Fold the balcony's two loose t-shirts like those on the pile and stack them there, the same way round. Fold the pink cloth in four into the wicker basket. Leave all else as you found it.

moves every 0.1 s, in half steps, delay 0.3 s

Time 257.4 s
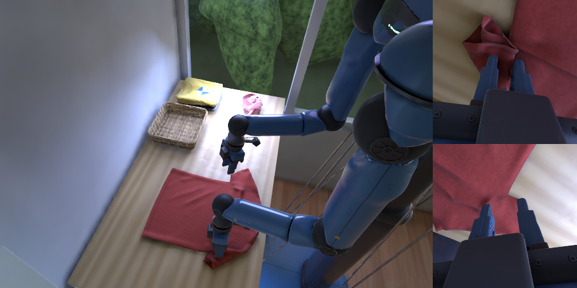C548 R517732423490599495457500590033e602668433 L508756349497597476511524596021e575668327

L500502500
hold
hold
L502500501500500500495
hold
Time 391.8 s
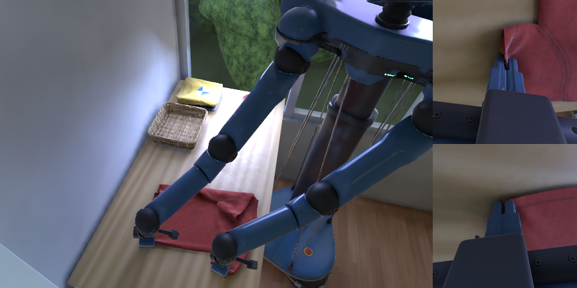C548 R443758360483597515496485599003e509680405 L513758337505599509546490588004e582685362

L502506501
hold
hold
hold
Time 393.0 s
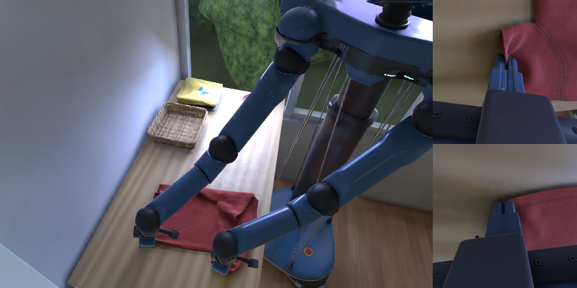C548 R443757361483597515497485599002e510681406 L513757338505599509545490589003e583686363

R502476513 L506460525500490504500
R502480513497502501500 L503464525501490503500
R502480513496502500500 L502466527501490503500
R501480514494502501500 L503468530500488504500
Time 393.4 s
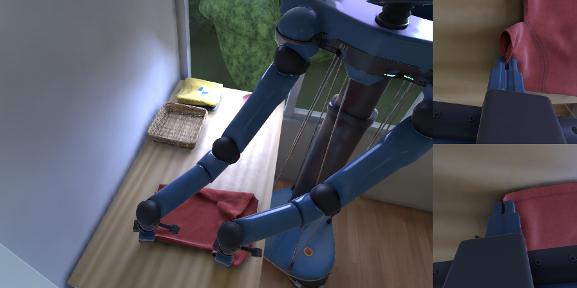C548 R444752363482598512499487599002e513688410 L514748343499600509538492592003e589693367

R501480517496502502500 L503468533501486506500
R503480518494502501500 L504468535501484506500
R503482518493502503500 L504468535500482507500
R502484520493504503500 L505472538500482507500
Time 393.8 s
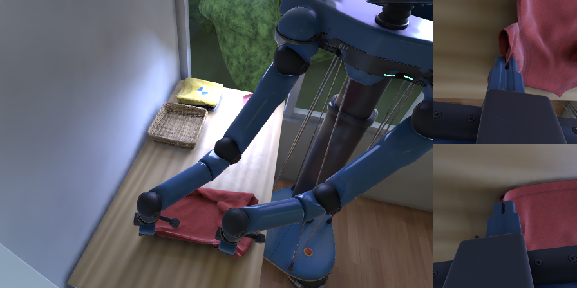C548 R444748366481598509500490600002e514692413 L515741348496600509531493595003e591696370

R503486523492504502500 L503476542501482506500
R503490523492504502500 L503484542501482506500
R503496523494504501500 L504492543500482507500
R504498521494502501500 L505498545500482507500
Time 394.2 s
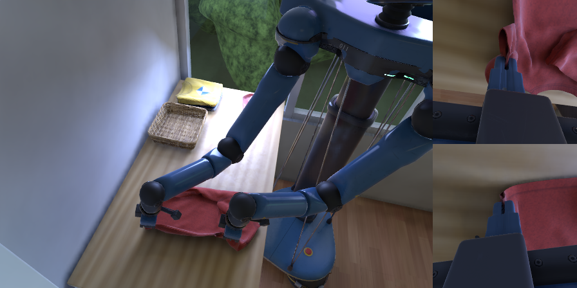C548 R444744370479598505502495600002e517696418 L516735357489599508518494598003e594700374

R502498520493502503500 L505500545502482508500
R503500523493504503500 L505500545503482507500
R503502523492504502500 L504502547503484507500
R501504522 L503504544502484508500
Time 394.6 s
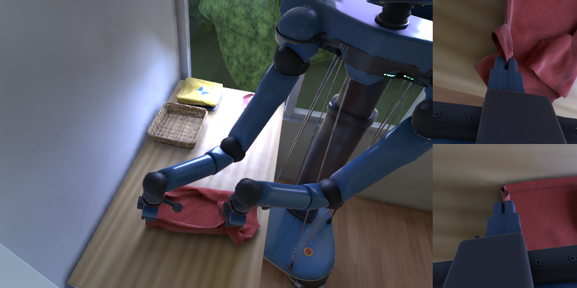C548 R445743375478598500504501600002e519700422 L516733367483598507505494600003e598704379

R501506522494502501500 L504510543502486508500
R502508520493502503500 L504516543504488509500
R503512518495502504500 L505522541504488509500
R503514518496502502500 L505524538504488509500
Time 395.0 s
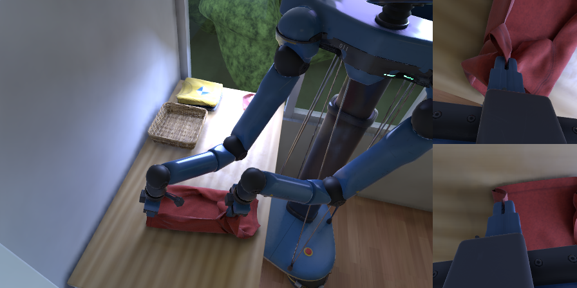C548 R445744381477597496507506600002e523705428 L517734378476597506491492599003e605708384

R503516518496502502500 L503524537504490509500
R501516517 L503528537504492509500
R501516517498500503500 L504528535504494509500
R501514514 L504522528504496509500
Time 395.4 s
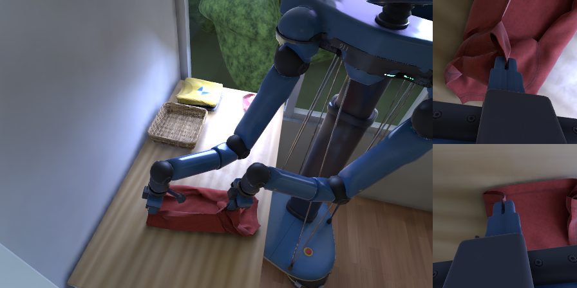C548 R446747384475596493508509599002e525707431 L518739385469595506484489598003e610711387

R501510510499502502500 L503516518503498507500
L502510508
L501504503
hold
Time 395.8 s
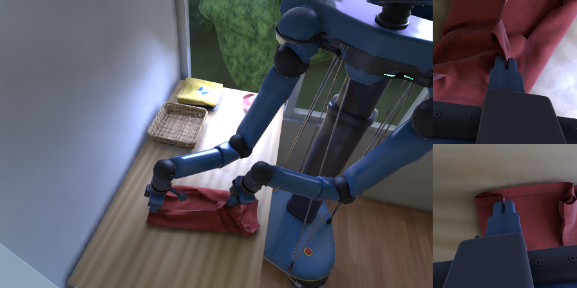C548 R446750387473596492508511599002e528709434 L519744392463593507481485597003e616714390

hold
hold
R501502503 L501502503499498502500
R501504506 L500506507501498503500
R502508508499500502500 L502512513501500506500
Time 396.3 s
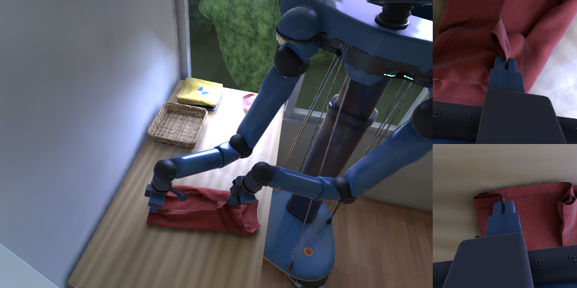C548 R446750388473596492509511599002e528710435 L519745393462592507481485597003e618714390

R504508509500500504500 L501514517501500506500
R505510510 L503516518501498506500
R504510509 L502516515500498507500
R502508508499500502500 L502512513501498506500
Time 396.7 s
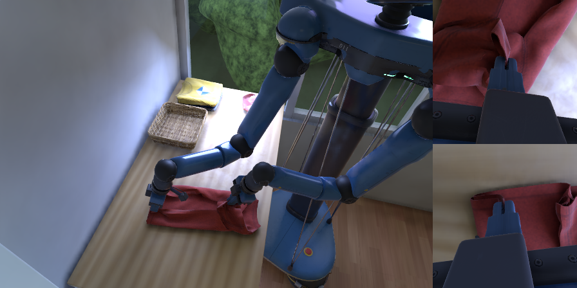C548 R446752389471595492509511599002e530711436 L519747395459591507480484597003e620715391

R501506506 L501508510
L501504506501500503500
hold
hold
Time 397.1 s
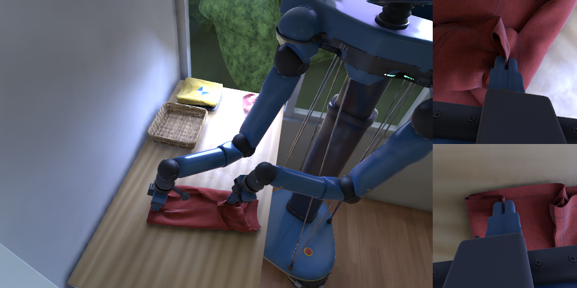C548 R447754391470595491508511599002e531711437 L519750398456590507479482596003e623716391

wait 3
R501500503 L502500501
R500500504502500501500 L504500500499500497500
R498500503 L508500498
R497502505 L511502497499500497500
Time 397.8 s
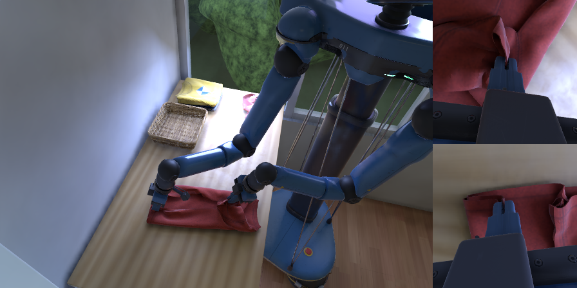C548 R447754391470595491508511599002e532712437 L519750398455589507480482596003e624716391

R498502508 L513502498500500496500
R499502506 L511502497500500496500
R498500503 L508502498499500497500
R498500503 L507500500
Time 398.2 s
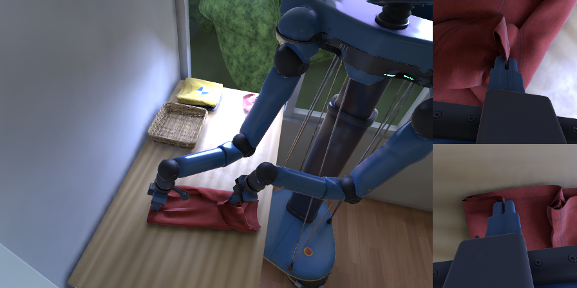C548 R446754392470595492508511599002e532712438 L521751398457590507480483596003e624716391

L504500500498500499500
hold
hold
hold
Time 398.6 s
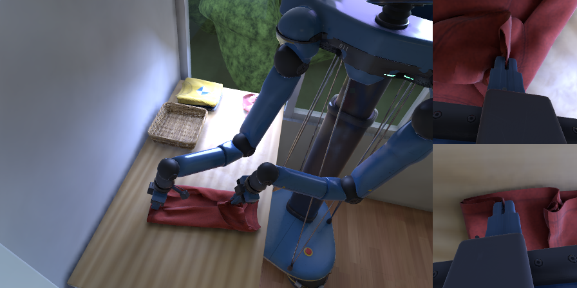C548 R446755393470595492508511599002e532712438 L523751398459591507479483596003e625716391

hold
R500500500500500500510 L500498500500500500506
R500500500500500500507
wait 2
R502500501500500500509 L500500500500500500510
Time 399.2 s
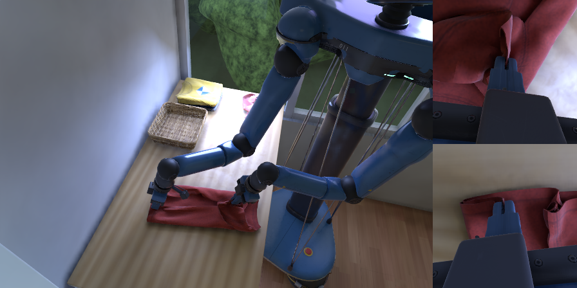C548 R446755393470595492508511599002e532712438 L523751398459591506479484596004e625716391

hold
hold
hold
hold
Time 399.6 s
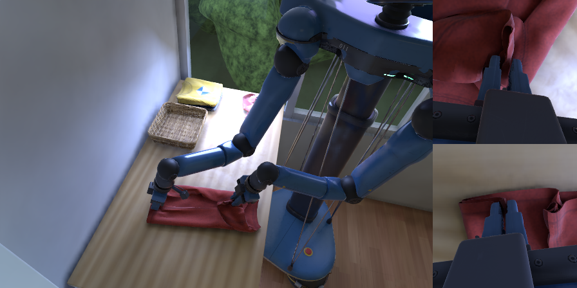C548 R446755393470595492508511599008e532712438 L523751398459591506479484596018e625716391

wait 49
R501496510500500500503 L504494500500500500503
R500494519500500500505 L508486502500500500505
R501488517 L511480502
R503482511500500500506 L510474499500500500506
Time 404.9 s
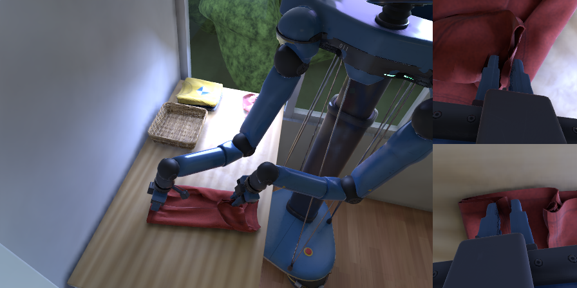C548 R446755393470595492508511599017e532712438 L523751398459591506479484596018e625716391

R502476504 L508470498
R503470499 L507470497
R504462498 L505468496
R504458498 L503468495
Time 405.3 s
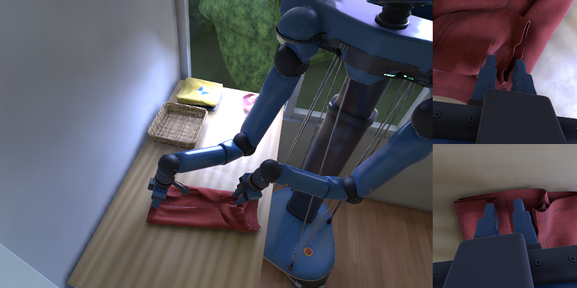C548 R446752397470595492508511599023e532712440 L525746398459591506479484596024e625717391

R505464496 L500474496
R505472496500500500503 L500482496500500500503
R504486498 L501490498
L500496500
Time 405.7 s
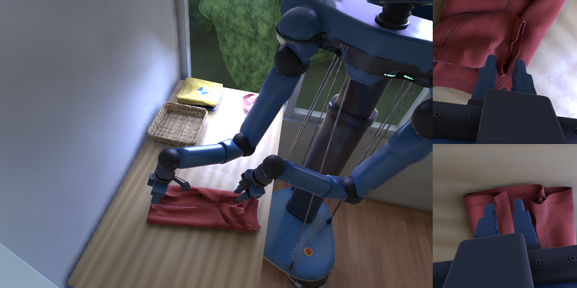C548 R447744396470595492508511599023e531712439 L526740397459591506479484596024e624716391

hold
hold
hold
R500498500
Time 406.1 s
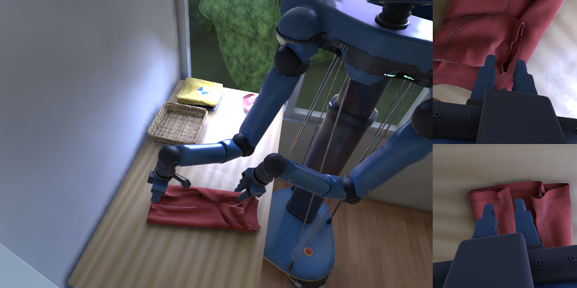C548 R448741396470595492508511599026e531711438 L526737396459591506479484596027e624716391

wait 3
R505498496502492501500 L501498494498502499500
R509496489502486501500 L502496485498506499500
R513494482503480502500 L505496477499508497500
R515494479503474502500 L506496471498508496500
R518494478504470500500 L505494468495510497500
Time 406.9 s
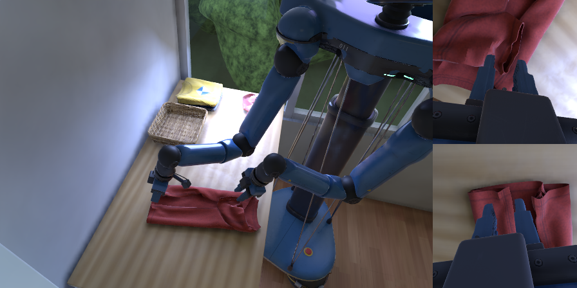C548 R448741395470595492506510599026e531712438 L526737396459591506480484597027e623716391

R519494477506470501500 L507494466495510497500
R520494475503470502500 L507496466495510497500
R521494478503470502500 L507496469495510497500
R521494478504470500500 L507496469496510495500
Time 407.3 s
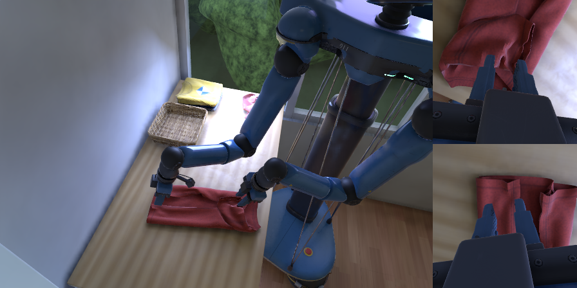C548 R451740391470595489487507599026e532712437 L527736390462592507486487598027e622716389

R520494475504470500500 L505496468498510496500
R520494475503470502500 L507498466497510498500
R522494476505470503503 L508496467495510497500
R524494477506470501500 L508496467495510497500
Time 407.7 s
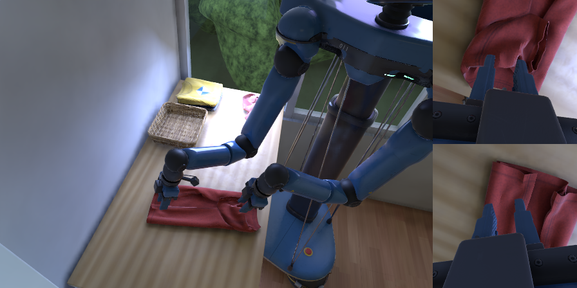C548 R456738386472595486464504593026e533712436 L529735383465593507494490599027e621715387

R523494479504470500500 L507496469495510497500
R523496479503470502500 L505498468495510497500
R524496477503470502500 L507498466496510495503
R524496477504472500500 L508498467496510495500
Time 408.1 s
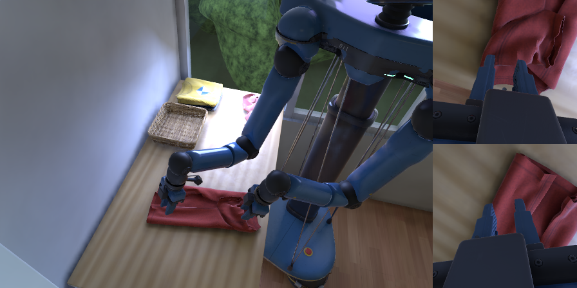C548 R461737380474595483444499583030e534712435 L530735375467594507501493600027e620715385

R524496477504472500500 L508498467497510498500
R525498478503470502500 L508498467497510498500
R526498476503470502500 L508498467495510497500
R526498476506470501500 L508498467495510497500
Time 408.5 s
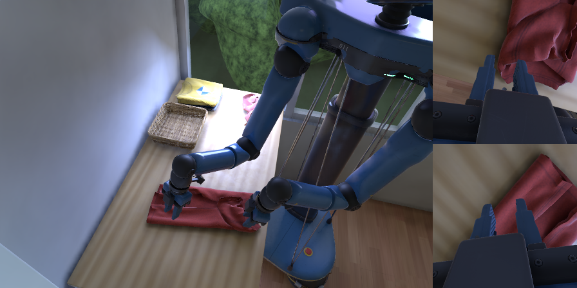C548 R466736375477595481427496568029e535712434 L532734368471595506509496600027e618714383

R525498478506470501500 L509500466495510497500
R527500479503470502500 L508500467495510497500
R527500479503470502500 L507500466495510497500
R528498477504470500500 L507500466496510495500
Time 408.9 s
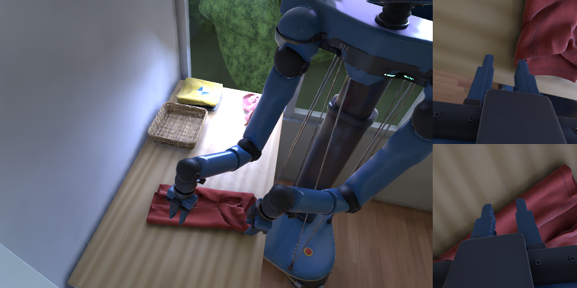C548 R472736369481596479412493546029e537712431 L534734360473596505518499598030e617713380

R528498477504470500500 L509500466496510495500
R528500477503472502500 L509500466497510498500
R528500477503472502503 L508500467497510498500
R529500480506470501500 L508500467495510497500
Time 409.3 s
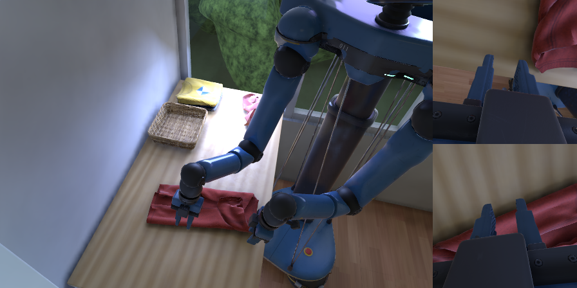C548 R477736365484596478404491527029e537712430 L535734353476597504525502597030e616713378

R530500478506470501500 L509500466495510497503
R530500478503470502500 L510500469495510497500
R531500477503470502500 L510502469495510497500
R530500478504470500500 L509502466495510497500
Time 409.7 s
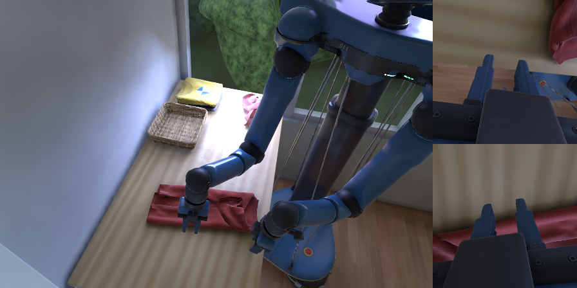C548 R484736360488597479401489504032e538711428 L537734346478598503532504595030e615712375

R531500479504470500500 L509500466497510498500
R531500479503472502500 L509500466498508496500
R532500478503470502500 L509502466496508495500
R532500478504470500500 L509502466495510497500
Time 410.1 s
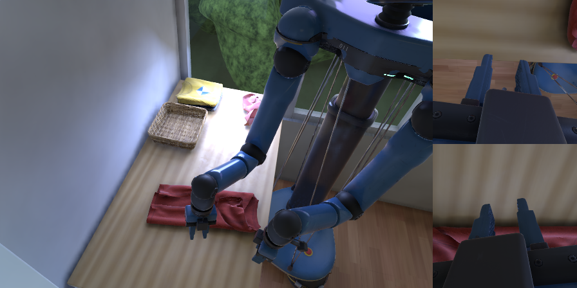C548 R491736355492598480403488478032e540710425 L539735337481598501541507591033e614711371

R534500479504470500500 L511502467495510497500
R534500479503470502500 L511502467495510497500
R534502479505470503500 L509504466495510497500
R534502479506472501500 L509504466495510497500
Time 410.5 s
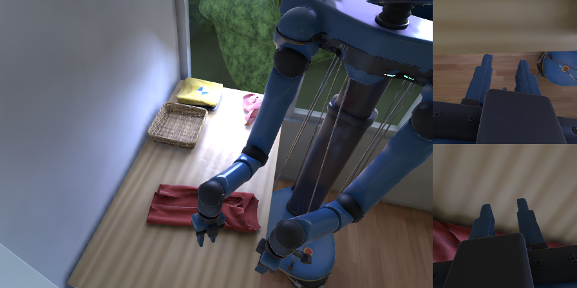C548 R497736350495598482410488459032e541710423 L541735331484599500547508588033e613710369

R534500479504472500503 L509502466497510498500
R535500477503470502500 L509502466497510498500
R534502479503470502500 L511504467495510497500
R528502485503476502500 L510504473495508497500
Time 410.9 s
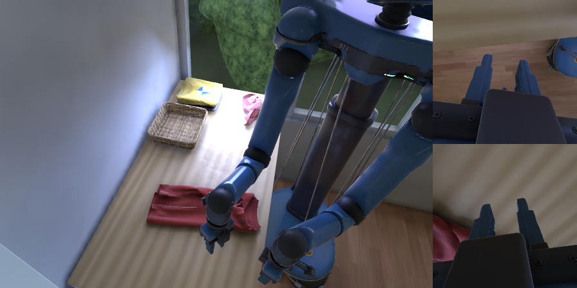C548 R505737345497599485422488439032e542709419 L543736323486599498554509584033e613709366

R521500489502484501500 L507502481497506498500
hold
R503500499501498498500
hold
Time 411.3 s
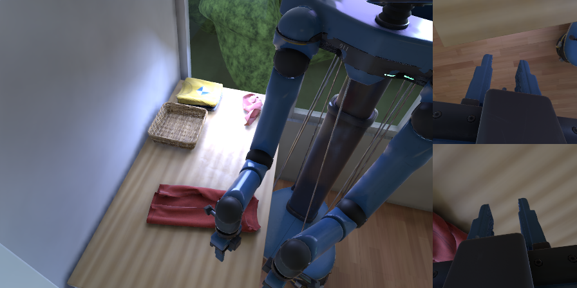C548 R512737341499599487437489423035e544708416 L545737316488599496560511579033e612708363

L500500500
R500498500 L500498500
R500488500e500492500 L500490500e498490499
R500472500e500474500 L500474500e498474499
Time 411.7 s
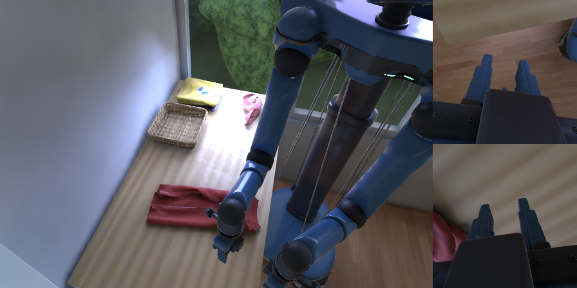C548 R513737340500599488439490421035e544707415 L546737315488599495561511579033e612707363

R500458500e500462500 L500458500e498460499
R500450500e500458500 L502448501e497456498
R500452500e500458500 L502450501e497458498
R500456500e500460500 L500456500e498458499
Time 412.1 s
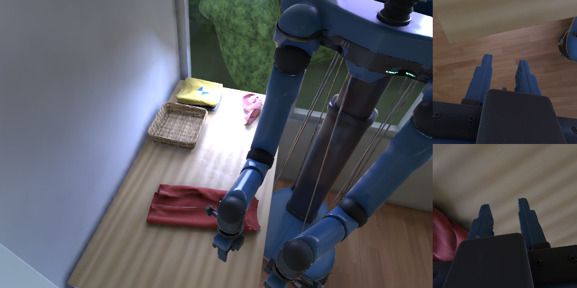C548 R513732340500599488439490421035e544702415 L546732315488599495561511579033e612702363

R500460500e502460501 L500460500e498458499
R500470500e502462504 L500470500e502460501
Re503478507 Le503476502
hold
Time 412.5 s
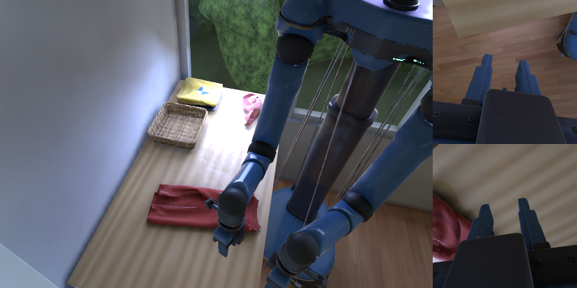C548 R513721340500599488439490421035e544693415 L546721315488599496561511579033e612693363

hold
hold
hold
hold
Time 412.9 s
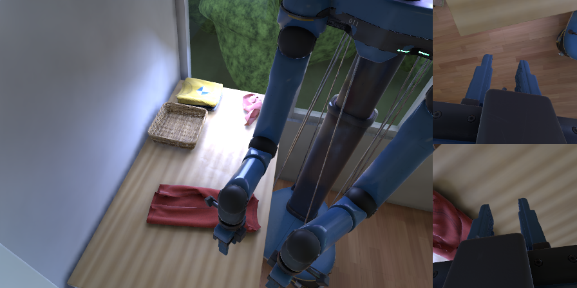C548 R513720340500599488439490421035e544690416 L546720315488599495561511579033e612690363

B501502495
B504505487
R500498500 B507508477
B509511468
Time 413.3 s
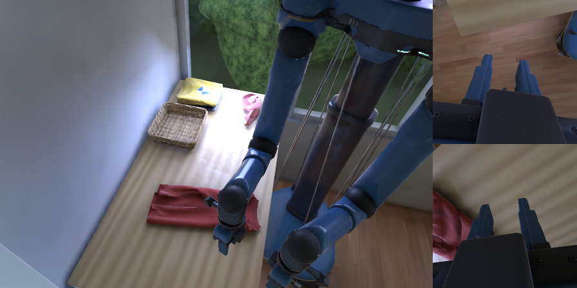C548 R513720341500599488439490422035e544690416 L545720315488599496561511578033e612690363

B511513459
B514516451
B516518443
B518520437
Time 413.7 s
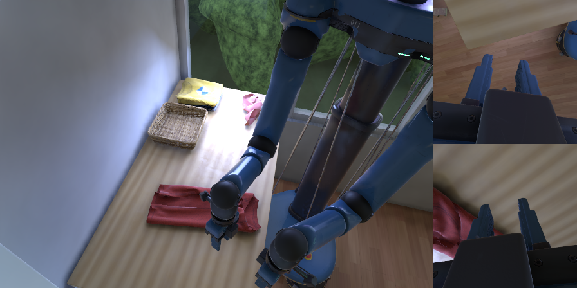C548 R505720345498599488432490428035e544690417 L535720316488599497568511572033e606690358

B520522431
B521524427
B522524424
B523525422
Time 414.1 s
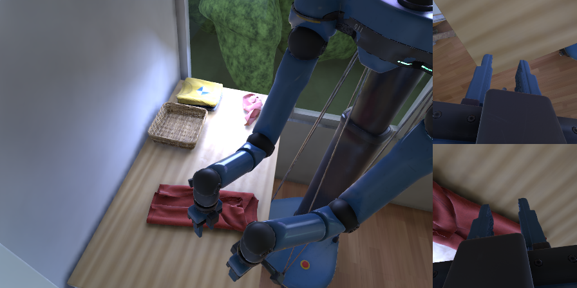C548 R491720357496599488419490442035e542690420 L515720323487599499581511558033e592690350

B523525420
B522525421
B522524422
B522524425
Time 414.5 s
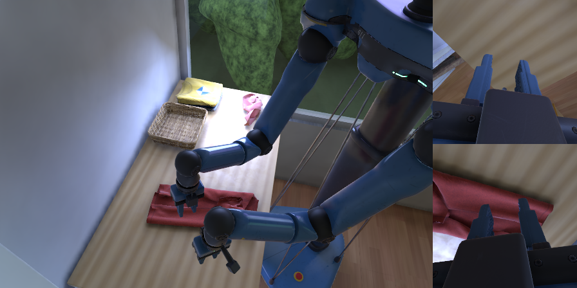C548 R477720374494599490408490463035e542690424 L492720336488599502592511537033e573690344

B521523429
B519521433
B517519439
B515518447
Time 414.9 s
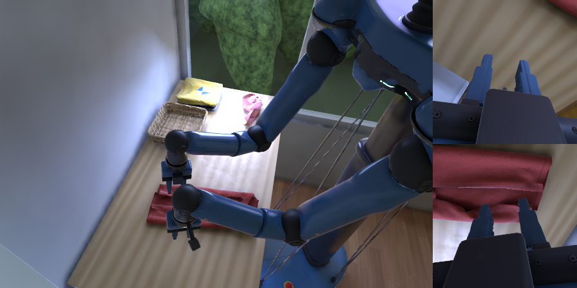C548 R468720392492599491402490483035e542690427 L475720352488599505598511517033e559690343

B513515454
B510512462
B507509471
L502498501 B505507481
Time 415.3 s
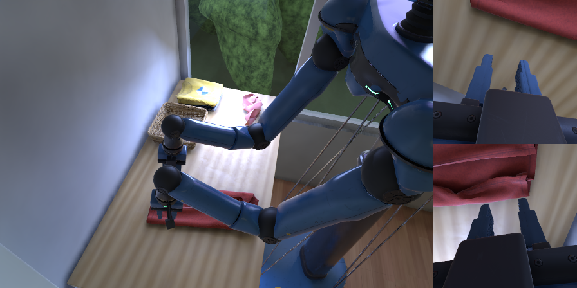C548 R464720409490599493400490501035e542690430 L463720368489599507599511499033e543690344

B503503490
hold
hold
R500500500 L499500502500500500503
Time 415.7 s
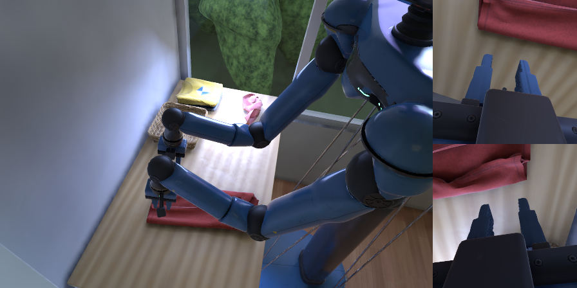C548 R463720417490599494401490509035e543690431 L459720376490599507599511491033e535690346

R494512499 L493512503
R486528496500502500500 L485528505
R478544494 L475544510500502500500
R472556492500502500503 L468554513500502500503
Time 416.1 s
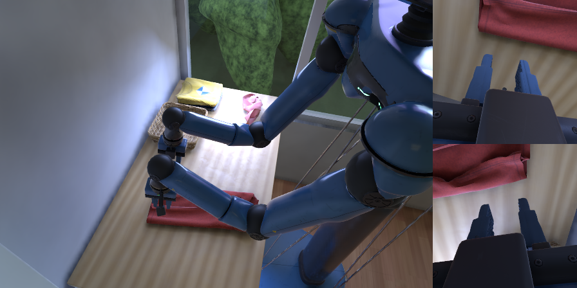C548 R462721417490599494401490509035e543690431 L458721376490599507599511491033e535690346

R469560493500504500500 L467560515500502500500
R471560494501504503504 L466560517502504501500
R469560493501504503500 L465560516
R472558492 L467558512
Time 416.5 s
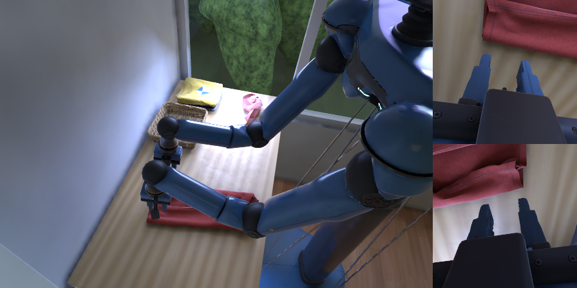C548 R457731415490599494401491510035e541689431 L453731378491599507599510490037e533689347

R476546493500502500500 L473546509499502502500
R484532495499502502500 L480532509
R492516498 L490516505
hold
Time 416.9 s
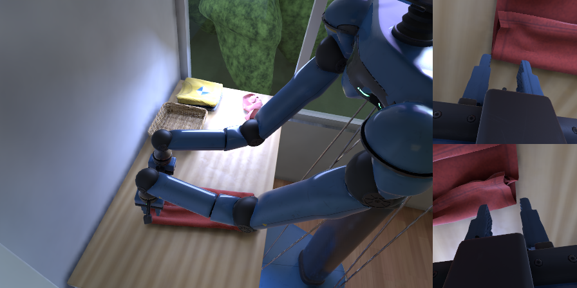C548 R450745414490599494401490513039e536685430 L445745382491599508599510488037e526683350

hold
hold
R500500500500502496500 L500502500500500496500
R498502499500502493500 L499504502500500493500
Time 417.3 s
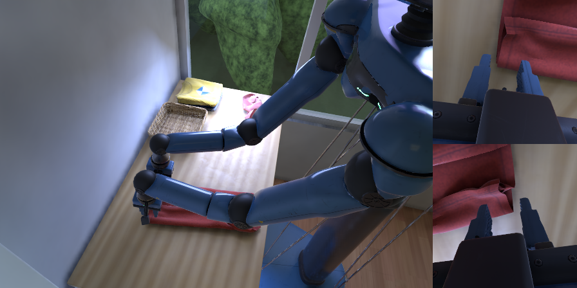C548 R449747414489599494401490514039e535685429 L444747383490599508599511488037e524682350

R498504499500502488500 L496504502499500490500
R498506499499502486500 L497504501499500486500
R498506499498502485500 L496504502499500483500
R501504498498502485500 L499504502498500485500
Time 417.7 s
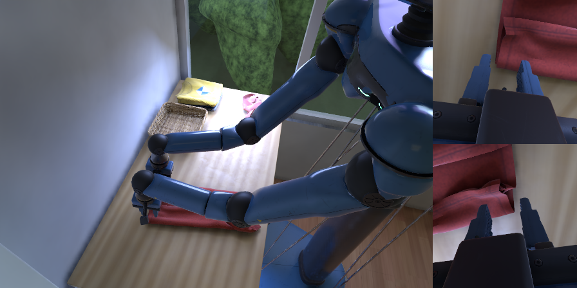C548 R449748413492600494401493515039e533683429 L444748383494600508599507488037e522680351

R501502498498500487500 L499502502498500487500
R500500500499500490500 L500500500499500490500
L500498500
hold
